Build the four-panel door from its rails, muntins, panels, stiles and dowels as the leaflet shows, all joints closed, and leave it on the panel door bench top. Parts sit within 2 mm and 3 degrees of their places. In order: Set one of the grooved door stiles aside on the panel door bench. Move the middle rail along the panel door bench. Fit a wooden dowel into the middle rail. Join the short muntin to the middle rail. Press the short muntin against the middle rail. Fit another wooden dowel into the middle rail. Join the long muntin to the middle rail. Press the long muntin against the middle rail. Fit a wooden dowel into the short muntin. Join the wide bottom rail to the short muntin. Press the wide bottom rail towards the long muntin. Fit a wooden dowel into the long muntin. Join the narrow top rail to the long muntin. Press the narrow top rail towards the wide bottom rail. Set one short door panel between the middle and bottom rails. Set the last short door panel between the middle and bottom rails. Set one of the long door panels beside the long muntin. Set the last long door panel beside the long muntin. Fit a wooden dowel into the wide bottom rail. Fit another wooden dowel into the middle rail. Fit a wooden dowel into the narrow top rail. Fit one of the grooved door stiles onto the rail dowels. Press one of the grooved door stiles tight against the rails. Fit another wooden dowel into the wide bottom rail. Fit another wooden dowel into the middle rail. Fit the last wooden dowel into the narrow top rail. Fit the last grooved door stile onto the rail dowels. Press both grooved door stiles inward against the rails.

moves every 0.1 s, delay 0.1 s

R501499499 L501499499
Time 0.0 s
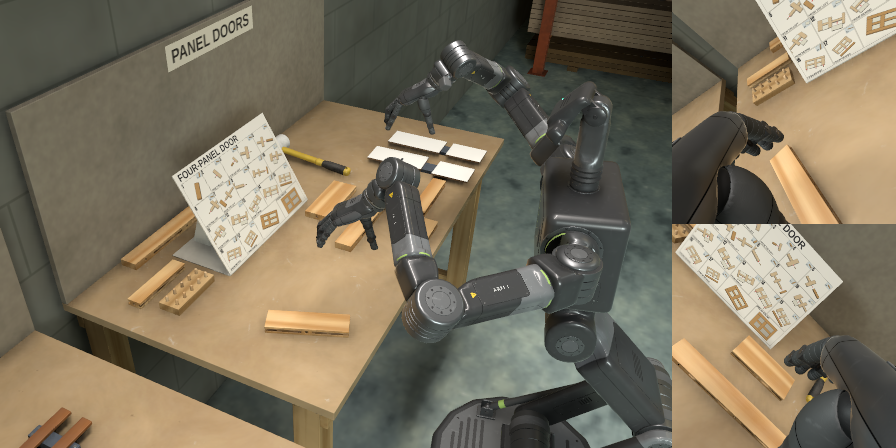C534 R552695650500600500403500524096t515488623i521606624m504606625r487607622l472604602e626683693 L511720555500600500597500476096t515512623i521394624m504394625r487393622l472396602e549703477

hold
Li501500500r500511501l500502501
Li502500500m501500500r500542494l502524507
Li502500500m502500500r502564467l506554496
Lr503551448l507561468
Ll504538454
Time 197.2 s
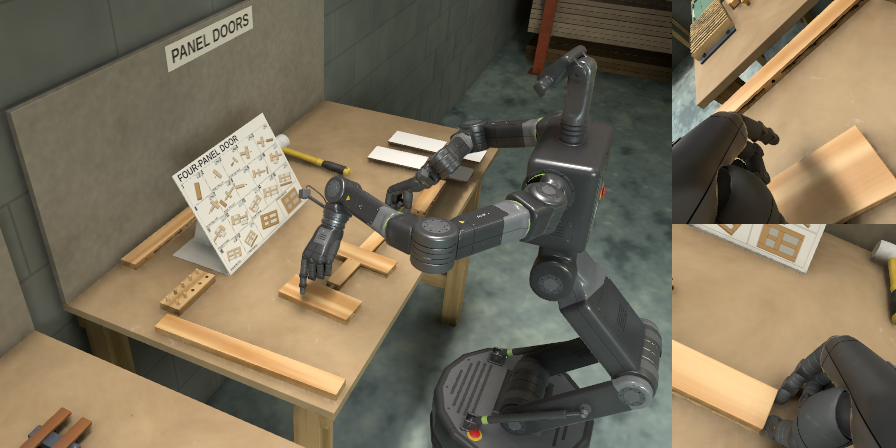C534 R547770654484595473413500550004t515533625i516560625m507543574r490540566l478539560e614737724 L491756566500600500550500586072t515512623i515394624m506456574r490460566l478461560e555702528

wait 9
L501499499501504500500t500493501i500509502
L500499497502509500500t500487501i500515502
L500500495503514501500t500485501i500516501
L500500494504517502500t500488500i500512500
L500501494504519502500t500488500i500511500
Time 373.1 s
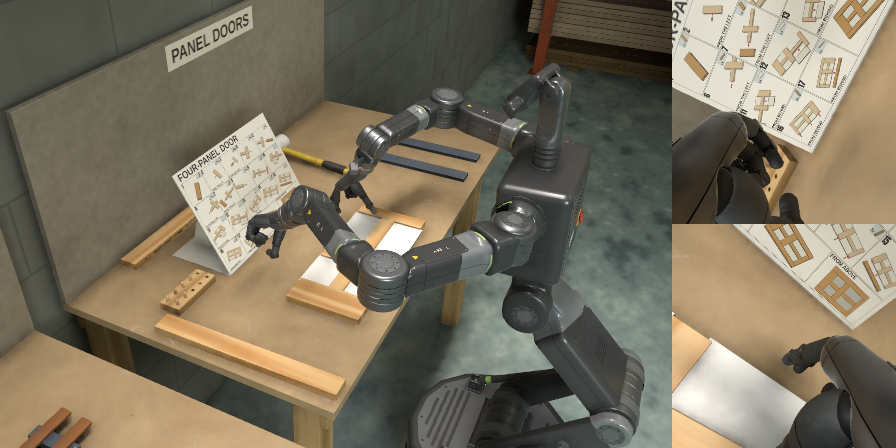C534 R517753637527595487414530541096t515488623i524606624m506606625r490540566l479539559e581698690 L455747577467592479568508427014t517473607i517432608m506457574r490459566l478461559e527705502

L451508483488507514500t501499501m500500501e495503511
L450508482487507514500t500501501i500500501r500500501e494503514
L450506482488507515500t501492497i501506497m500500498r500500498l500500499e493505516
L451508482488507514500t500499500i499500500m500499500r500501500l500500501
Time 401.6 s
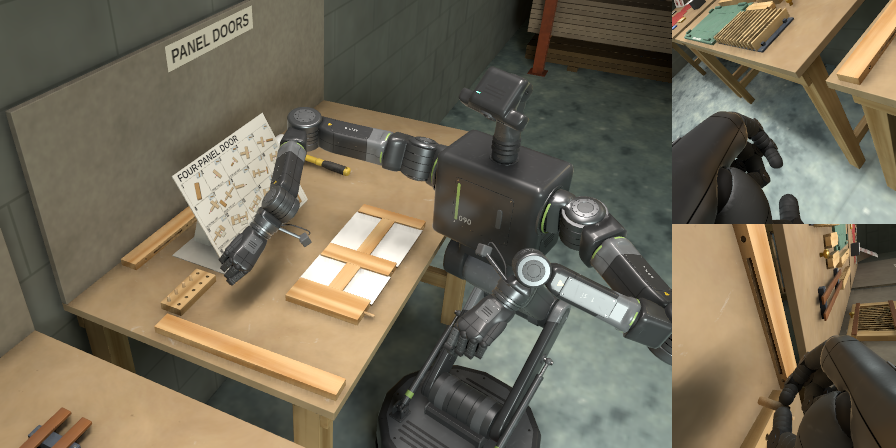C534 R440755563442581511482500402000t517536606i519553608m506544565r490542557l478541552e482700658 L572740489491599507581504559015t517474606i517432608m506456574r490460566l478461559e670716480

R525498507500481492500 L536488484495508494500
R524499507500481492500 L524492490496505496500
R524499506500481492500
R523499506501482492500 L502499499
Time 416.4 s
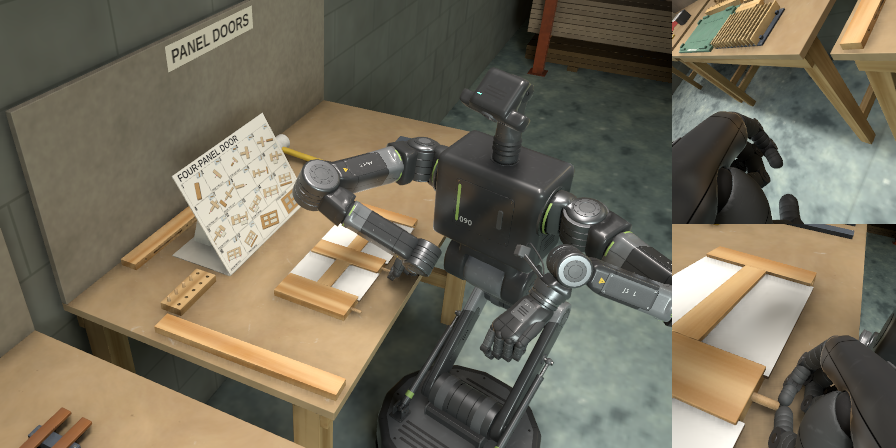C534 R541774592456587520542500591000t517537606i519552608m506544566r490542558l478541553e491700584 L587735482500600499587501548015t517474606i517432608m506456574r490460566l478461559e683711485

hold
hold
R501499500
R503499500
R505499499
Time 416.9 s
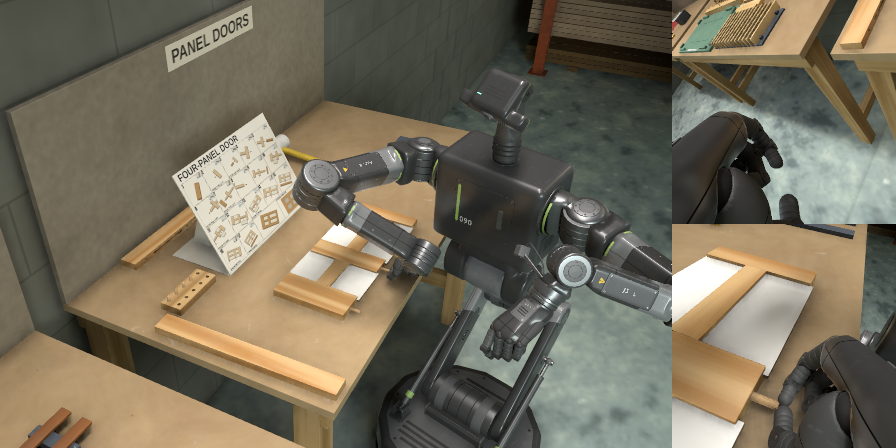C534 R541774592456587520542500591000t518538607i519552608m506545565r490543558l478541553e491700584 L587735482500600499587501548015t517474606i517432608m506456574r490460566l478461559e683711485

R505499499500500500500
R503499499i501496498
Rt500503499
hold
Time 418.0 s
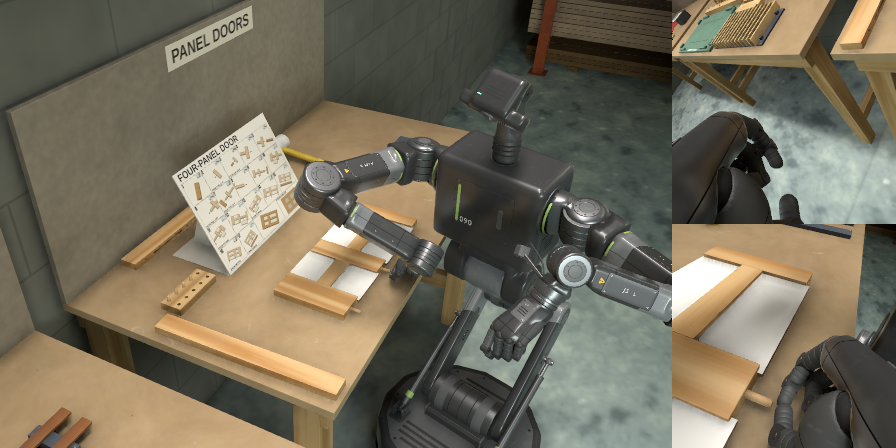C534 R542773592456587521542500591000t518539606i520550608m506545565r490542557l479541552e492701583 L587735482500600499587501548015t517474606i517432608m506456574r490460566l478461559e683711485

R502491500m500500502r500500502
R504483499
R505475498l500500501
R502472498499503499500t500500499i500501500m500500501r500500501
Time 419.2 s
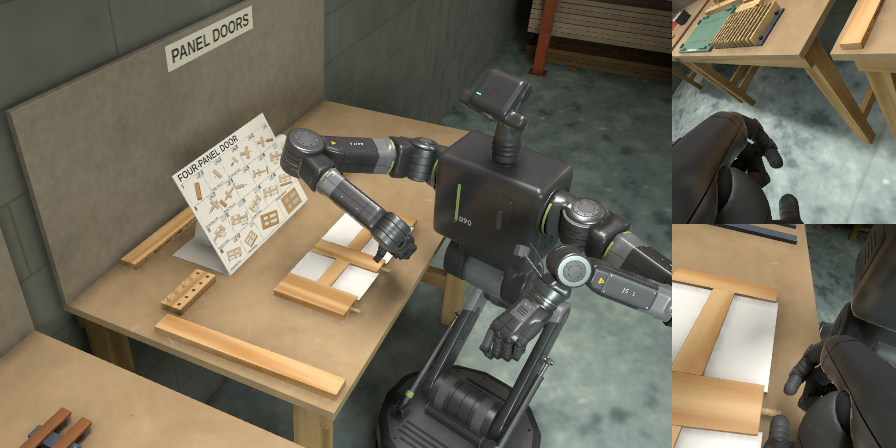C534 R533756589475593526572500570010t517529606i518565608m506544574r490540566l479539559e480691613 L587735482500600499587501548015t517474606i517432608m506456574r490460566l478461559e683711485

R478493500495518496500
R478494500495518497500
R478494500494518497500
R477494500494519498500e501501539
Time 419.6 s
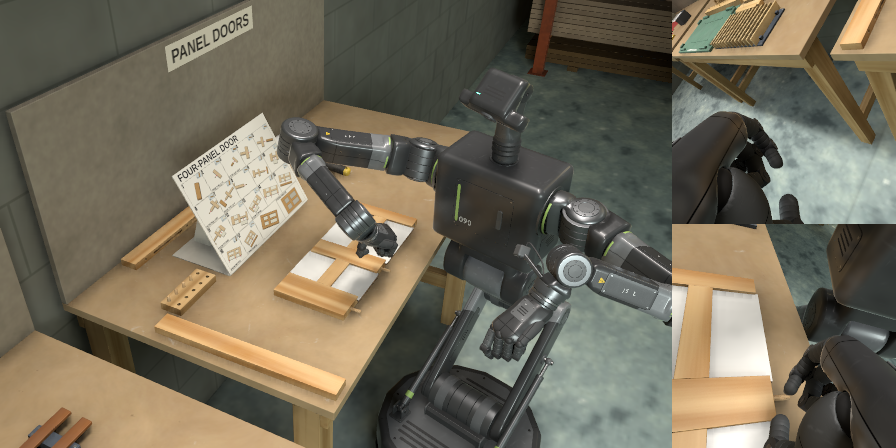C534 R526754589485596525586500551010t518529606i518565608m506544574r490540566l479539559e478693626 L587735482500600499587501548015t517474606i517432608m506456574r490460566l478461559e683711485

R477494500494519498500
R478495500494518498500
R479496500493518498500
R478497500493519499500
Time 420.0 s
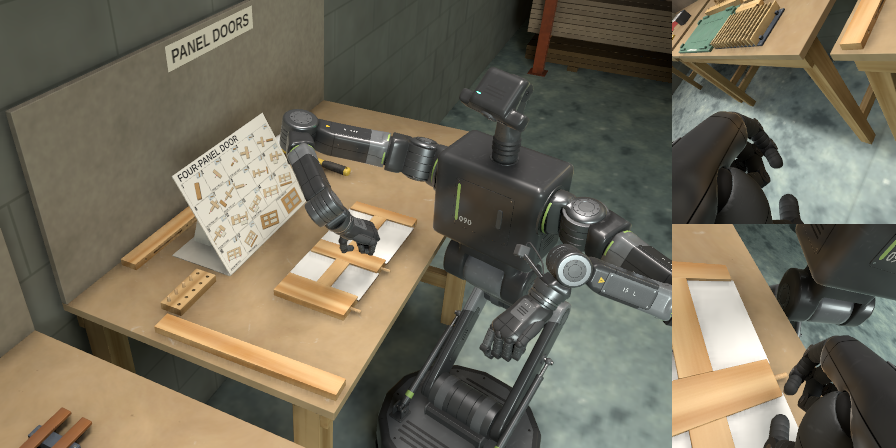C534 R517752588495598519596500527010t518529606i518565608m506544574r490540566l479539559e479694641 L587735482500600499587501548015t517474606i517432608m506456574r490460566l478461559e683711486

R478498501494519500500
R479499501494518500500
R479499500493518501500
R479499500493519501500
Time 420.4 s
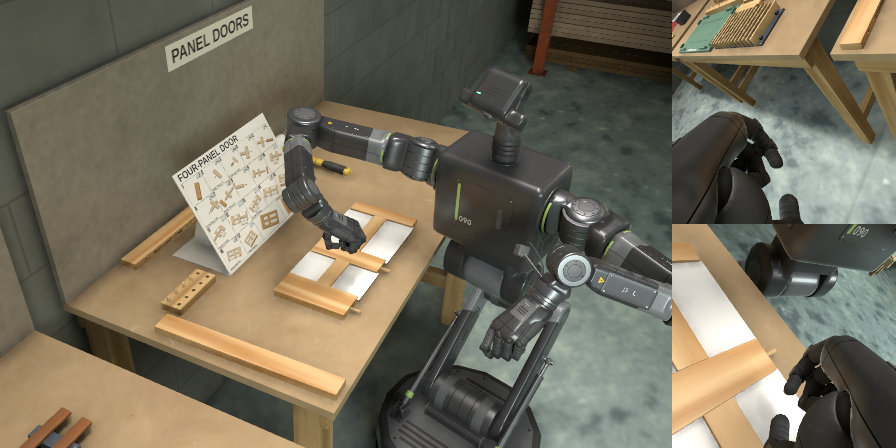C534 R507751588501600510600499497010t518529606i518565608m506544574r490540566l479539559e482699657 L587735482500600499587501548015t517474606i517432608m506456574r490460566l478461559e683711486

R479499500494519501500
R479500500494518502500
R480500500494518502500
R480499500493519503500
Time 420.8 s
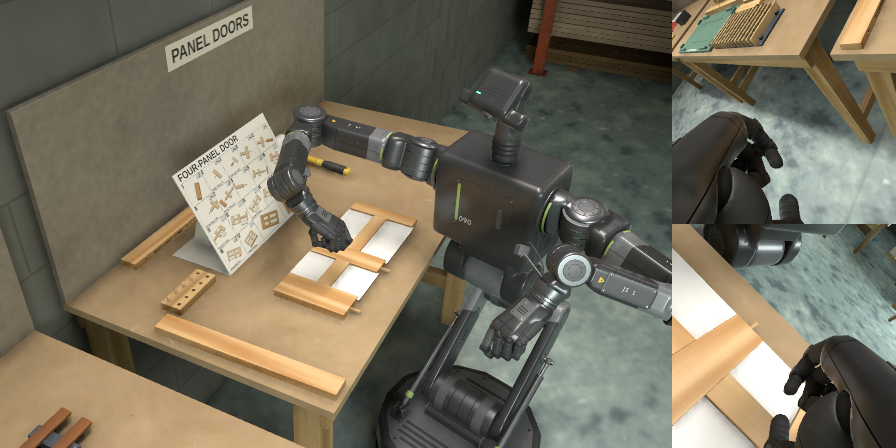C534 R498751587500600500596500471010t518529606i518565608m506544574r490540566l479539559e486702667 L587735482500600499587501548015t517474606i517432608m506456574r490460566l478461559e683711486

R480499500494519503500
R480499500494519504500
R480500499494519504500
R480499499495518504500
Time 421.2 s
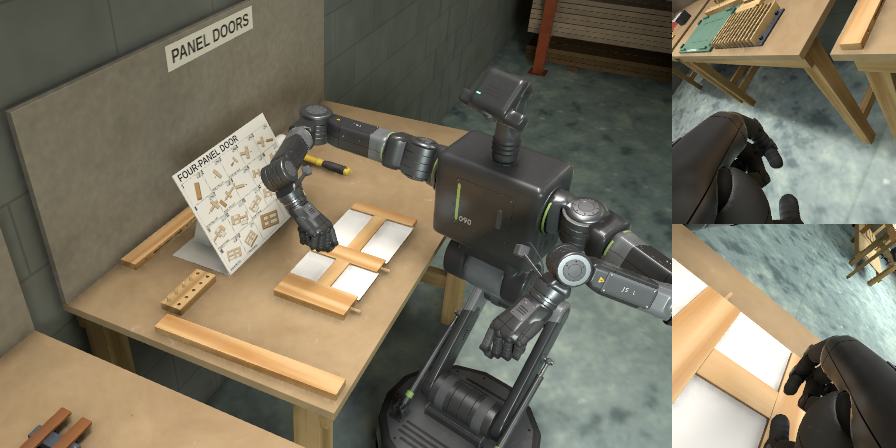C534 R491751586496600493586500449010t518529606i518565608m506544574r490540566l479539559e489704673 L587735483500600499587501548015t517474606i517432608m506456574r490460566l478461559e683711486

R480499499495518504500
R480499499495518505500
R481500499495519505500
R486500499497514504500
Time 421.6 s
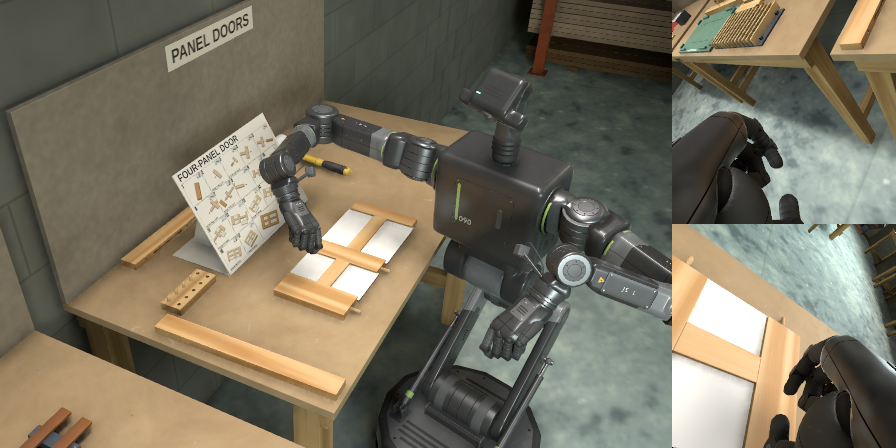C534 R482751586488599488570500429010t518529606i518565608m506544574r490540566l479539559e493707679 L587735483500600499587501548015t517474606i517432608m506456574r490460566l478461559e683711486

hold
hold
hold
hold
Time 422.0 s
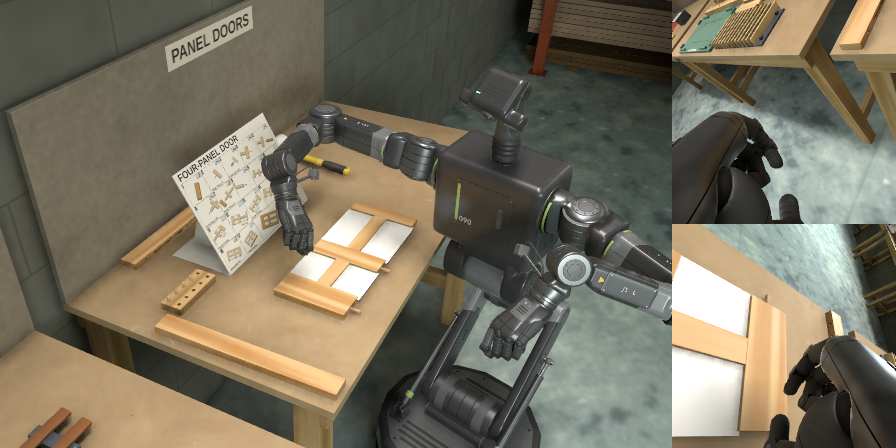C534 R478751586483598487561500420010t518529606i518565608m506544574r490540566l479539559e495707681 L587735483500600499587501548015t517474606i517432608m506456574r490460566l478461559e683711486

hold
R501499499
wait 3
R492499499498508503500
R484500498497515505500
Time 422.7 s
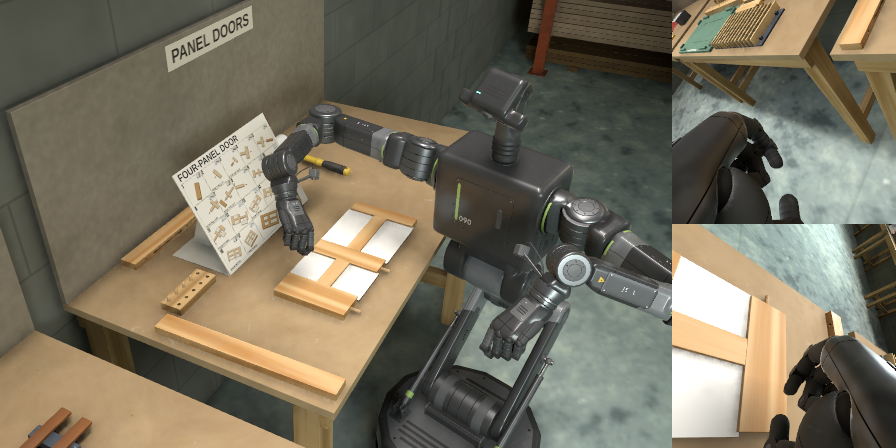C534 R478751585483598487560500420010t518529606i518565608m506544574r490540566l479539559e495708681 L587735483500600499587501548015t517474606i517432608m506456574r490460566l478461559e683711486

R480500499497519506500
R481499498497518506500
R480499498497519506500
R480500498498519507500
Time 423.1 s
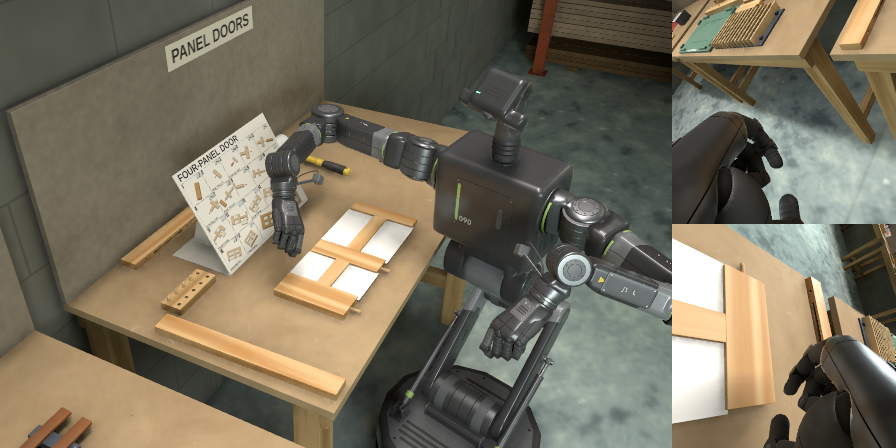C534 R471751585473596488541500409010t518529606i518565608m506544574r490540566l479539559e497708684 L587735483500600499587501548015t517474606i517432608m506456574r490460566l478461559e683711485

R480500498498519507500
R481500497499519507500
R481499497499519507500
R480499497500518507500
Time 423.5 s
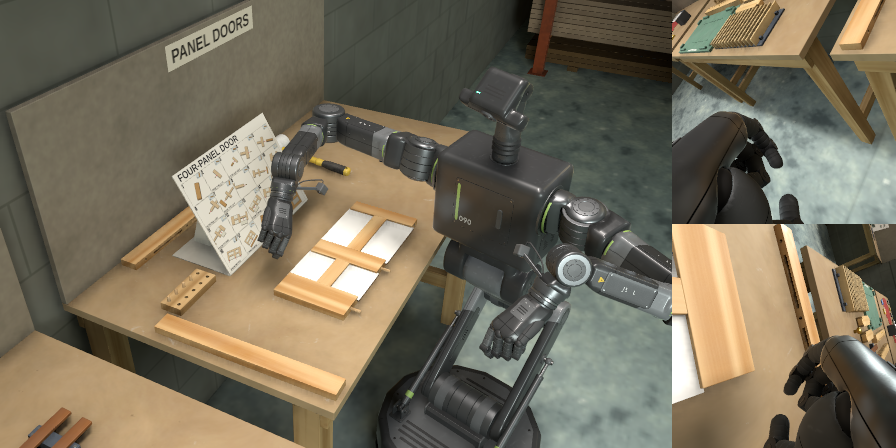C534 R461751584461592496511500401010t518529606i518565608m506544574r490540566l479539559e496708683 L587735483500600499587501548015t517474606i517432608m506456574r490460566l478461559e683711486

R480499497500518507500
R480500497501519507500
R480500496501519507500
R479500496501519507500
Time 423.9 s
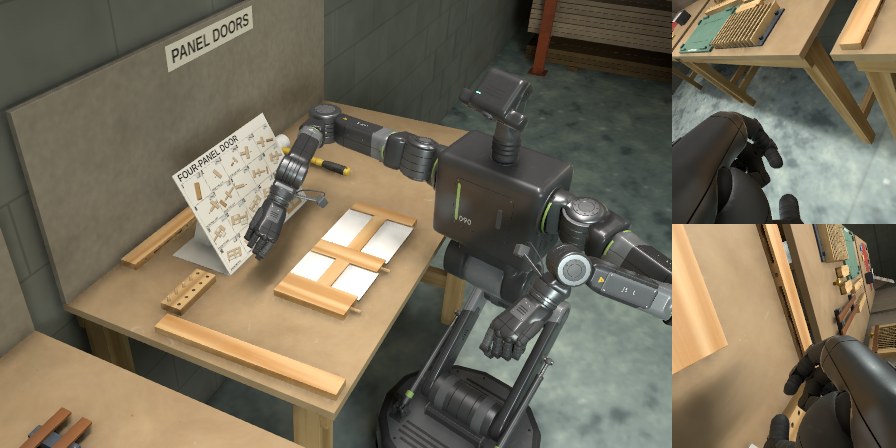C534 R454751583454588505489500401010t518529606i518565608m506544574r490540566l479539559e494707680 L587735483500600499587501548015t517474606i517432608m506456574r490460566l478461559e683711485

R480500497502519507500e486492480 Le500500499
R480500497503519507500
R479499497503519507500
R479502497503519506500
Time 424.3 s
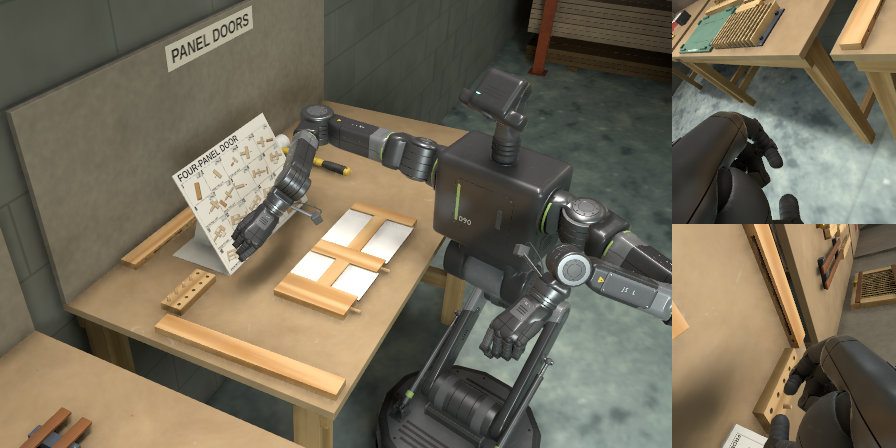C534 R445751582449583521463500407010t518529606i518565608m506544574r490540566l479539559e489705672 L587735483500600499587501548015t517474606i517432608m506456574r490460566l478461559e683711485

R479502496504519506500
R479503496504519506500
R479503496505518505500
R479503497505518505500
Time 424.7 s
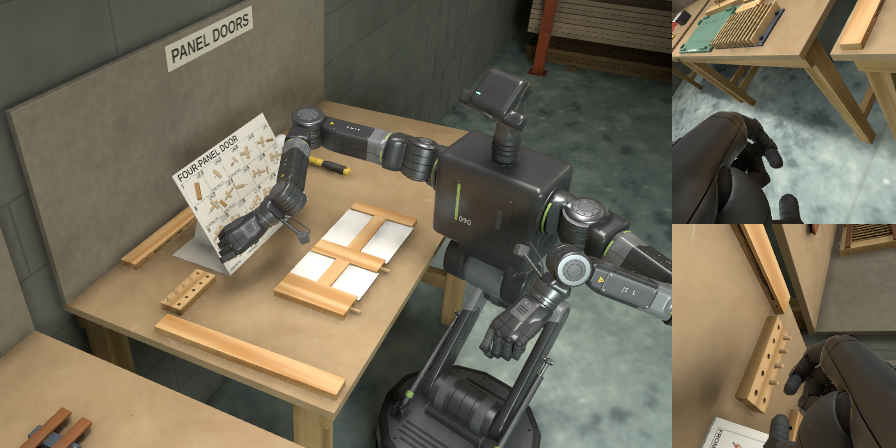C534 R435752582451577540437500423010t518529606i518565608m506544574r490540566l479539559e481701657 L587735482500600499587501548015t517474606i517432608m506456574r490460566l478461559e683711485

R479502497505519505500
R479502497505519505500
R478502497506519504500e492497458
R478503497506518504500e494498457
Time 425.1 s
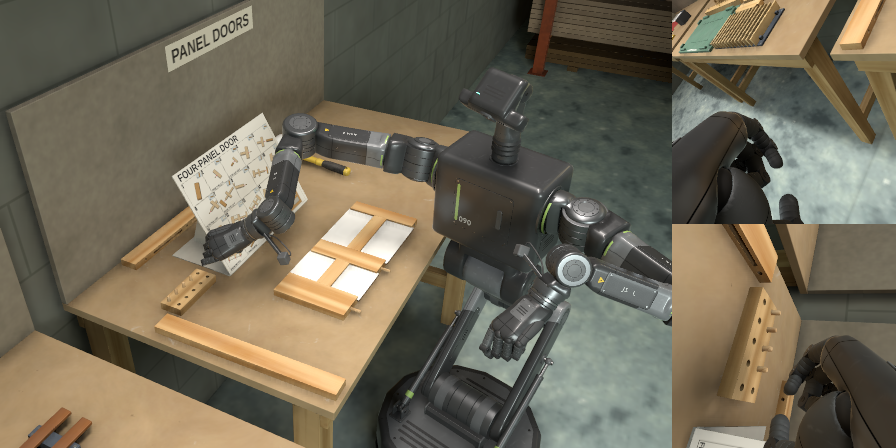C534 R427753581458572556420500440010t518529606i518565608m506544574r490540566l479539559e478700645 L587735482500600499587501548015t517474606i517432608m506456574r490460566l478461559e683711485

R478502497506518504500e496500456
R478502498506518503500
R477503498506518502500
R479503498506518502500
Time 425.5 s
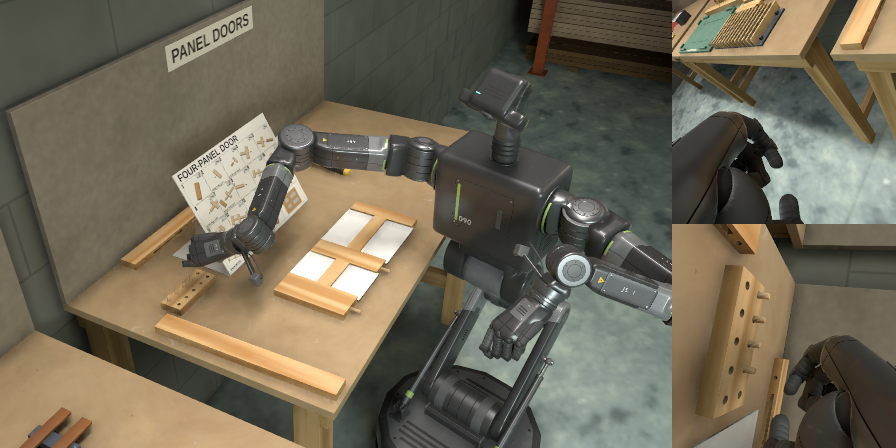C534 R418754580472564571407500463010t518529606i518565608m506544574r490540566l479539559e477700628 L587735482500600499587500548015t517474606i517432608m506456574r490460566l478461559e683710486

R482506498506515502500
R487510499504511501500
R492512500502506501500
R497512501501503501500
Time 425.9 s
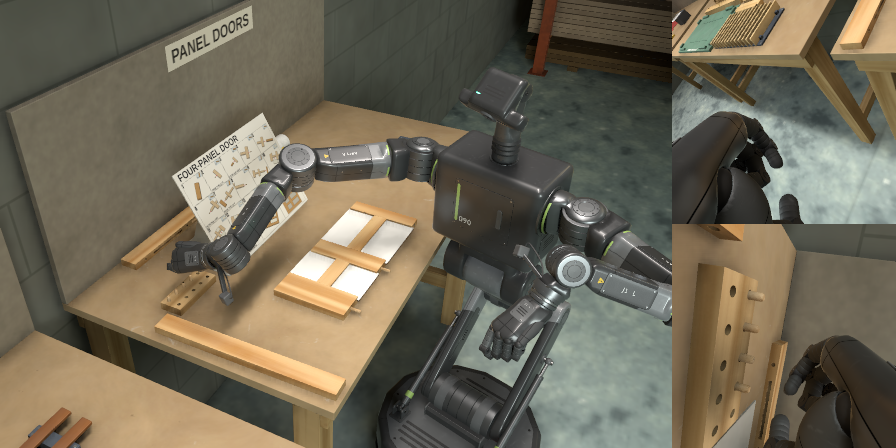C534 R411758579488558581401501485010t518529606i518565608m506544574r490540566l479539559e479707609 L587735482500600499587500548015t517474606i517432608m506456574r490460566l478461559e684710486

R500508501
hold
hold
hold
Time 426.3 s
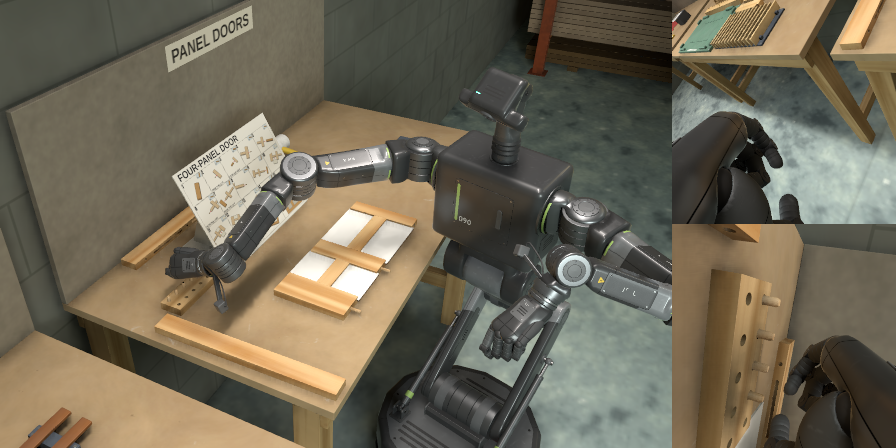C534 R411761579489557581401500487010t518529606i518565608m506544574r490540566l479539559e480708608 L587735482500600499587500548015t517474606i517432608m506456574r490460566l478461559e684710486

hold
hold
R500498502
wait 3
R501502500
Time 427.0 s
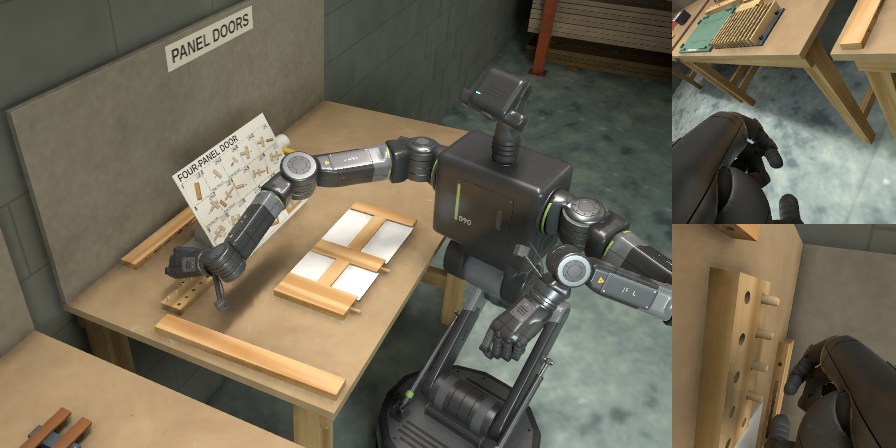C534 R410761580489557581401500486010t518529606i518565608m506544574r490540566l479539559e480708608 L587735482500600499587500548015t517474606i517432608m506456574r490460566l478461559e684710486

R501504500
R501507501
R501509501
R501510501500499500500
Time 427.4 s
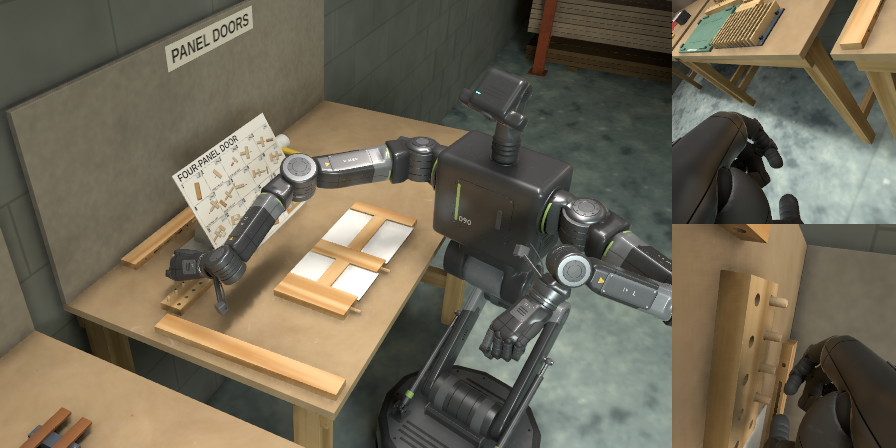C534 R411764580489557581401500486010t518529606i518565608m506544574r490540566l479539559e480710607 L587735482500600499587500548015t517474606i517432608m506456574r490460566l478461559e684710486

R501509500
R501507501
R501505501
hold
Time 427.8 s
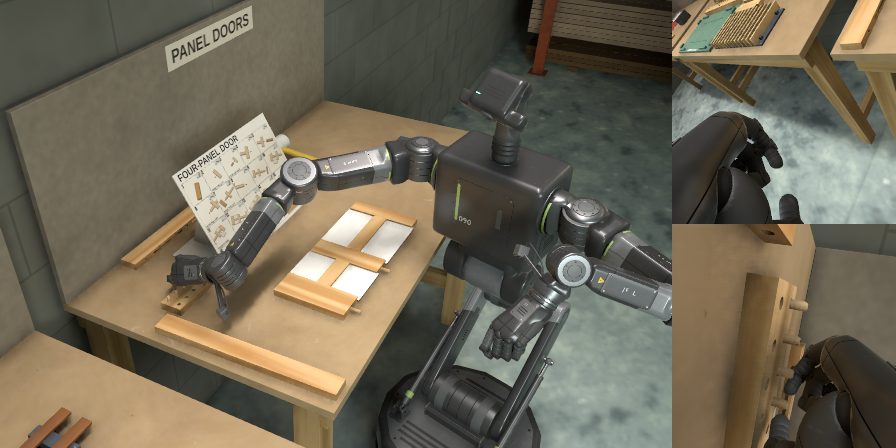C534 R411767580488557581401500486010t518529606i518565608m506544574r490540566l479539559e480711607 L587735482500600499587500548015t517474606i517432608m506456574r490460566l478461559e684710486

R500500500
Rt500503500i500497500
Rt500505500i500495500
hold
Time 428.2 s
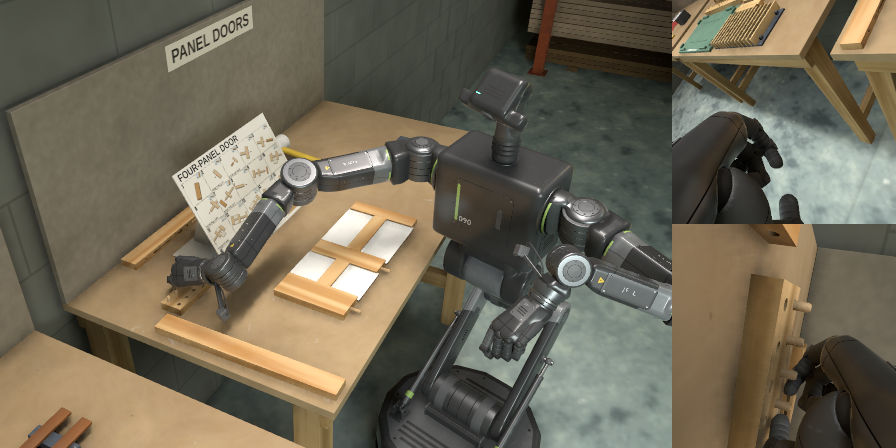C534 R410768580488557581401500486007t518531606i518562608m506544574r490540566l479539559e480712607 L587735482500600499587500548015t517474606i517432608m506456574r490460566l478461559e684710486

Ri501495500
Ri501495500
Rt500501500i501495500
Rt500502500i500495500
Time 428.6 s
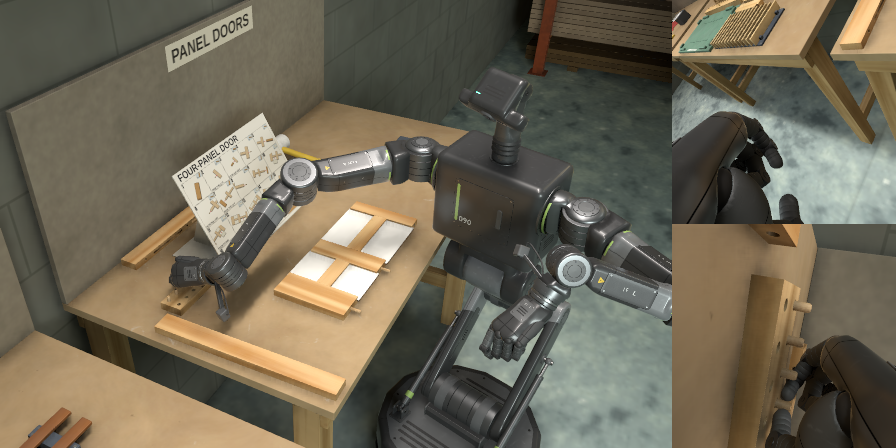C534 R410767579488557581401500486001t518534606i519557608m506544574r490540566l479539559e480712607 L587735482500600499587500548015t517474606i517432608m506456574r490460566l478461559e684710486

Rt500503500i500495500
Rt500499500i500499500
R501499501t500501498i500498498m500500499r500501499
Rt501503498i501497497m500500497r500500497l501500497
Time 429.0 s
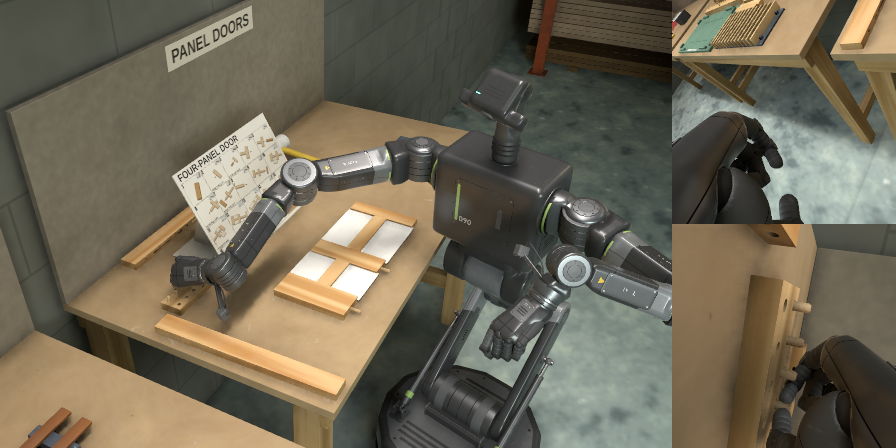C534 R410767579488557581401500486000t517535607i519555609m506544574r490540566l479539559e480712607 L587735482500600499587500548015t517474606i517432608m506456574r490460566l478461559e684710486

R501496501
R501493501i501496499m500500497r500500497
R501488501t500503499m500500497r500500497l500500497
R501486501m500500497
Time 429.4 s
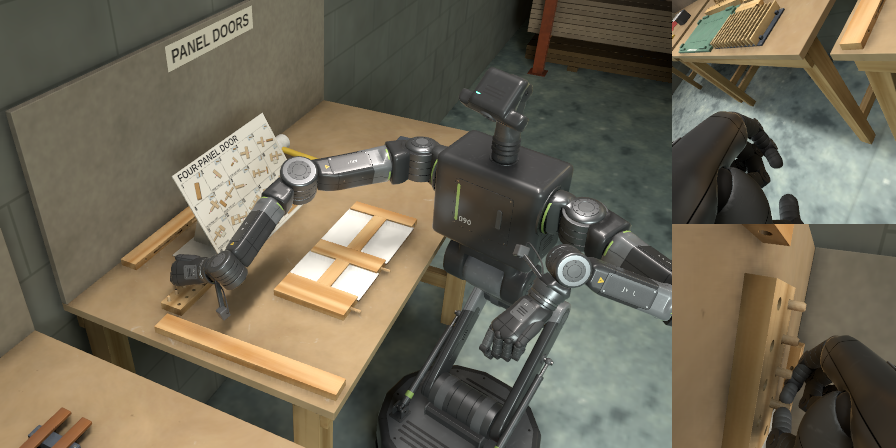C534 R411766580488557581401500485000t518535606i519554608m506544570r491540562l479539556e480711607 L587735482500600499587500548015t517474606i517432608m506456574r490460566l478461559e684710486

R500481501t500504498i500496498m500500497r500500497e499488501
R500478501m500500497l500501498
R500478501
R501482501m500501498r499501499
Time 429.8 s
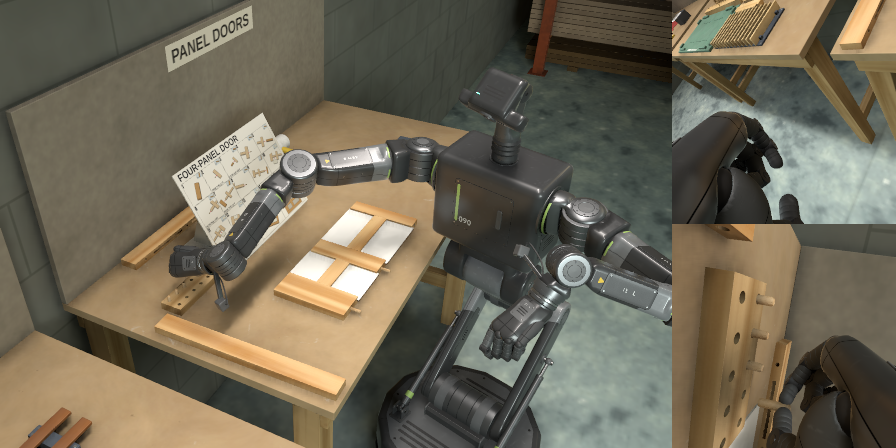C534 R410758580488557581401500485000t517536606i519553608m507544566r491540559l479539553e480707608 L587735482500600499587500548015t517474606i517432608m506456574r490460566l478461559e683711486

R501489501
Rl500501499
Rm500500499r500501499
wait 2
R508493499
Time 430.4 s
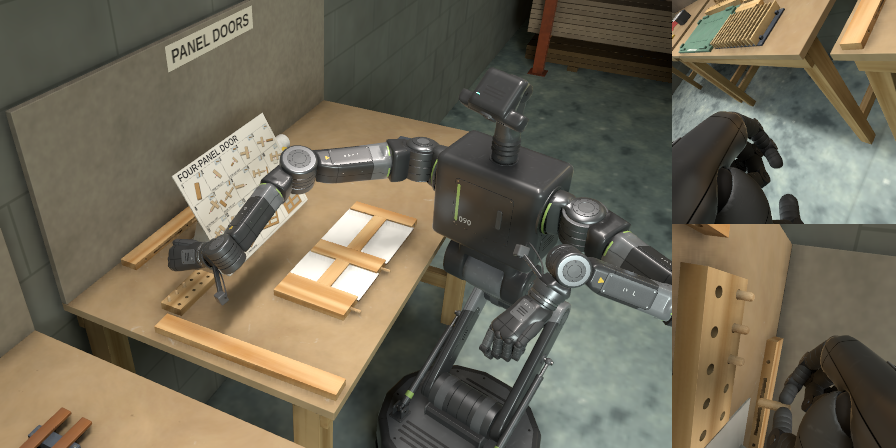C534 R411755580488557581401500486000t517536606i519553608m507545564r490541558l478541552e479705610 L587735482500600499587500548015t517474606i517432608m506456574r490460566l478461559e683711486

R516487497
R524479496
R529475495
R532473494
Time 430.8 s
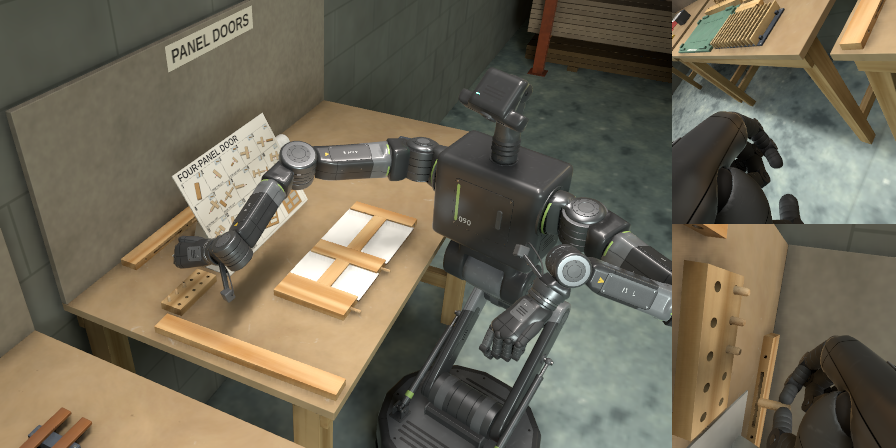C534 R416751579488557581401500485000t517536606i519553608m507545564r490541558l478541552e479702612 L587735482500600499587500548015t517474606i517432608m506456574r490460566l478461559e683711486

R532474494e501483504
R527478495
R521482496
R512490498
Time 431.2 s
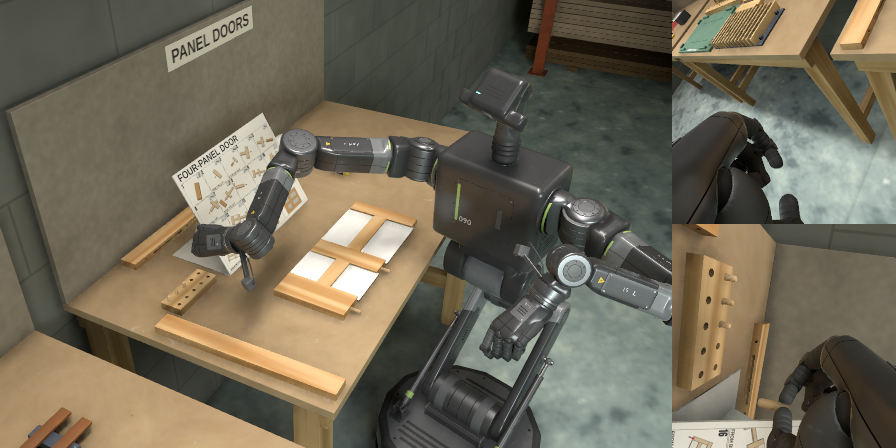C534 R429740576488557581401500485000t517536606i519553608m507545564r490541558l478541552e479695615 L587735482500600499587500548015t517474606i517432608m506456574r490460566l478461559e683711486

hold
hold
hold
B500501498
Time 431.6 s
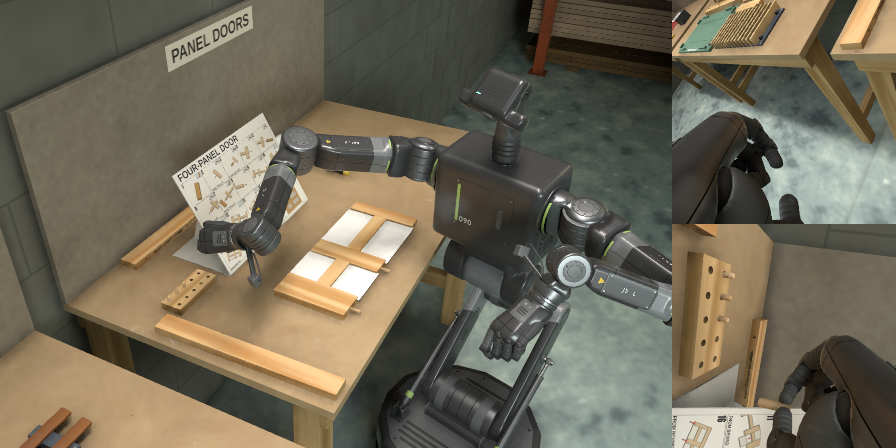C534 R431738575488557581401500485000t517536606i519553608m507545564r490541558l478541552e479694615 L587735482500600499587500548015t517474606i517432608m506456574r490460566l478461559e683711486

B499504493
B499509485
B499514476
B498518467
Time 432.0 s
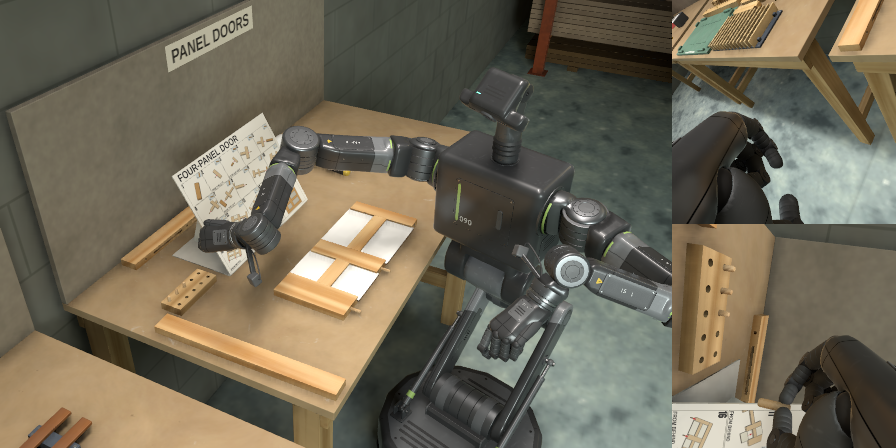C534 R432739578490557581401501488000t517536606i519553608m507545564r490541558l478541552e481694617 L586735482500600499588500547015t517474606i517432608m506456574r490460566l478461559e683711483

B497522459
B497527453
B498531445
B498535438
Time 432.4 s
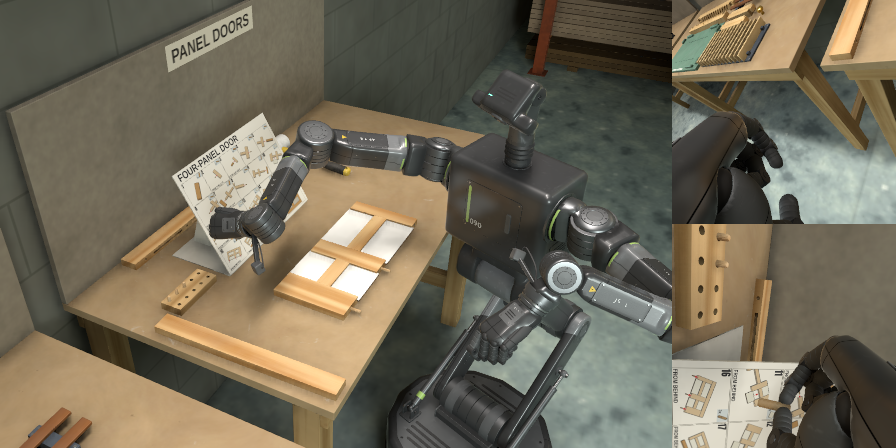C534 R439739595501557582400500500000t517536606i519553608m507545564r490541558l478541552e495694628 L579735479500600499594500535015t517474606i517432608m506456574r490460566l478461559e674711465

B497538433
B497541428
B497543423
B498545419
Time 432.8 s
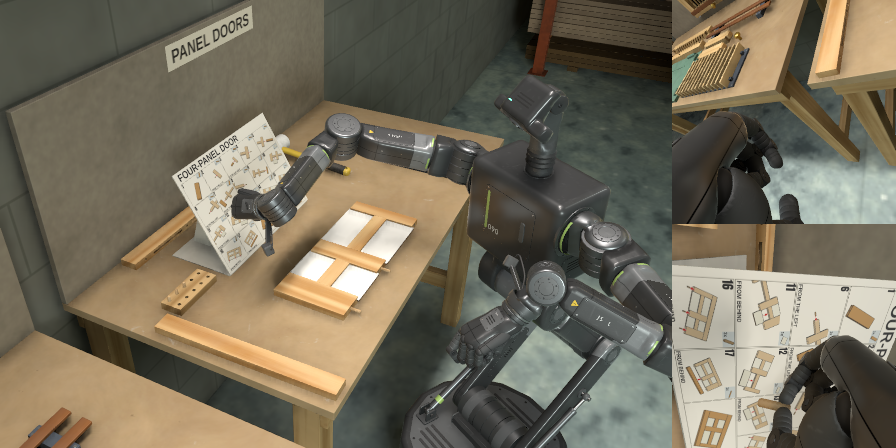C534 R452739614515557581402500517000t517536606i519553608m507545564r490541558l478541552e510694636 L570735477500600499598500518015t517474606i517432608m506456574r490460566l478461559e663711449

B497547416
B498548413
B497548414
Rt500504499i501495497r500501500 B497549413
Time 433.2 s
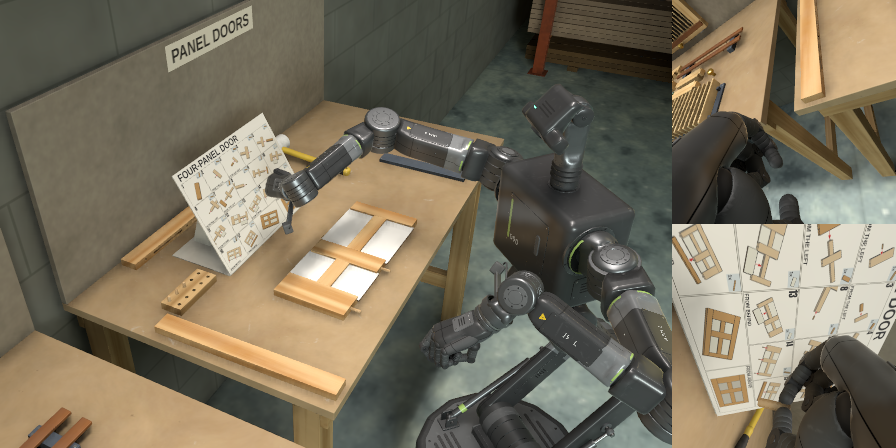C534 R478738641536557574410500543000t517536606i519553608m507545564r490541558l478541552e543694647 L555735476499600500600501491015t517474606i517432608m506456574r490460566l478461559e634711423

B497550412
B498549414
B498548415
B498545419
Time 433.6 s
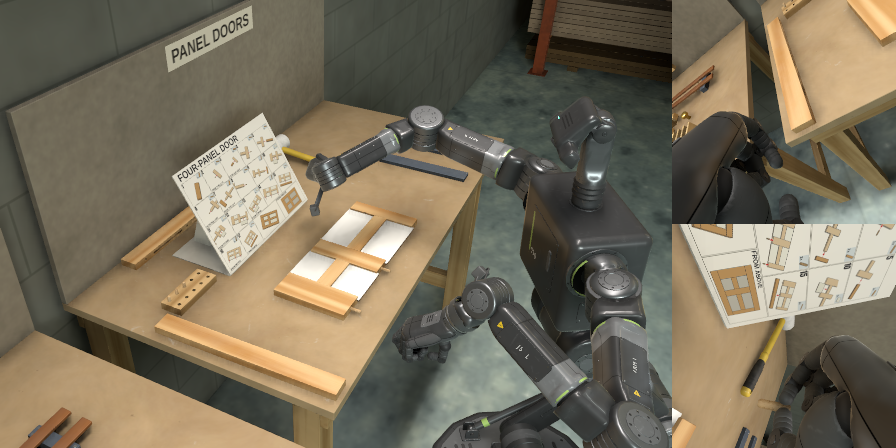C534 R504738656551557564421500562000t517535606i519553608m507545564r490542558l478541552e566694648 L544735479499600500595501470015t517474606i517432608m506456574r490460566l478461559e612711411

B497543423
B497541427
B497538432
B498534438
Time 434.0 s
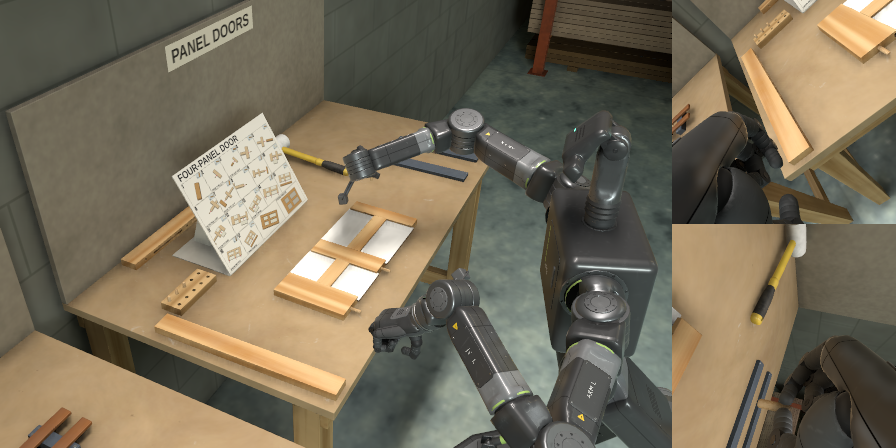C534 R537738666565557550439500579000t517535606i519553608m507545564r490542558l478541552e597694643 L531735485499600500585500447015t517474606i517432608m506456574r490460566l478461559e578711402

B498531445
B498528451
B497523459
B498518467
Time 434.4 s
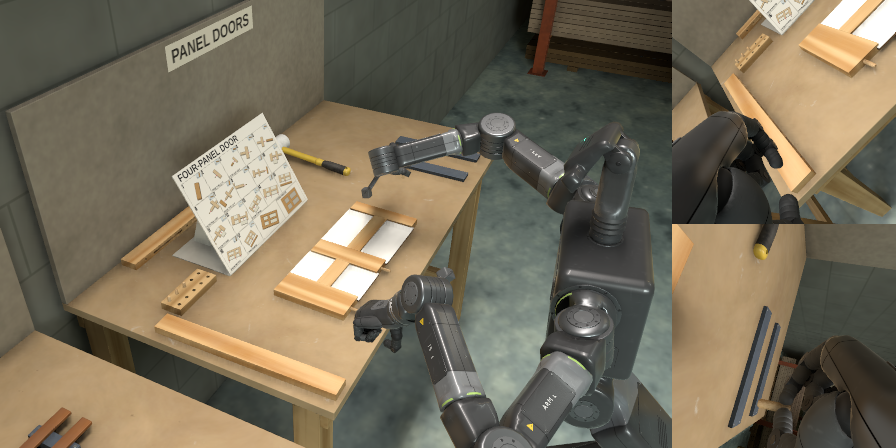C534 R557738668572557539452500588000t517535606i519553608m507545564r490542558l478541552e613694637 L524735490500600500576500435015t517474606i517432608m506456574r490460566l478461559e559711401

B498514474
B499509483
B499505492
hold
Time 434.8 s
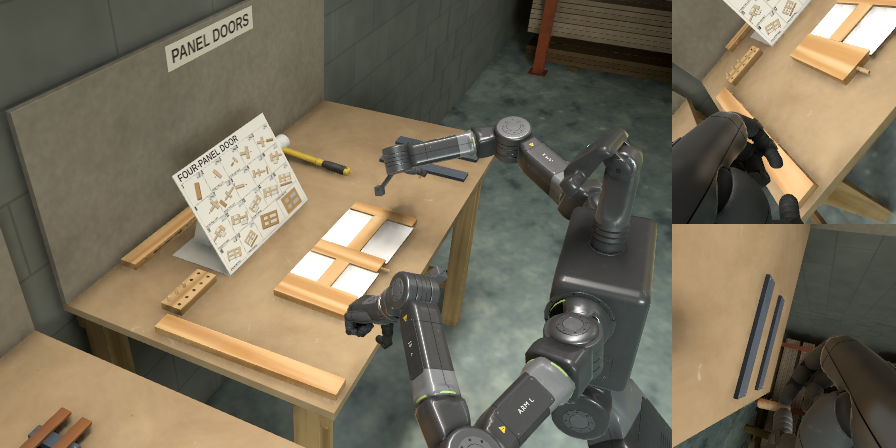C534 R567738668574557534458500591000t517535606i519553608m507545564r490542558l478541552e618694634 L522735492499600500571500430015t517474606i517432608m506456574r490460566l478461559e552711401

hold
hold
hold
hold
